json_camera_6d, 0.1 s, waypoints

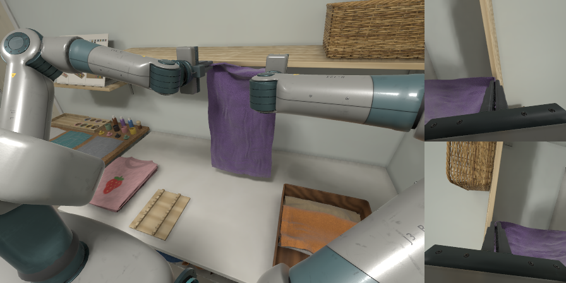R 216 -214 625, 40 -44 81, 3 89 46, 5. L -13 -270 704, 40 -43 81, -2 -89 -46, 3. Base. Camera 1533, -7 -84 -54
{"right": {"position": [0.216, -0.214, 0.625], "rotation": [0.918, 0.162, -0.362, 0.026, 0.886, 0.464], "gripper": 0.005}, "left": {"position": [-0.013, -0.270, 0.704], "rotation": [-0.917, -0.168, 0.363, -0.020, -0.887, -0.462], "gripper": 0.003}, "base": [0.000, 0.000, 0.000]}

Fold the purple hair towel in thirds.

{"right": {"position": [0.216, -0.214, 0.627], "rotation": [0.918, 0.164, -0.361, 0.024, 0.886, 0.464], "gripper": 0.003}, "left": {"position": [-0.013, -0.270, 0.706], "rotation": [-0.917, -0.168, 0.362, -0.021, -0.886, -0.463], "gripper": 0.001}, "base": [0.000, 0.000, 0.000]}
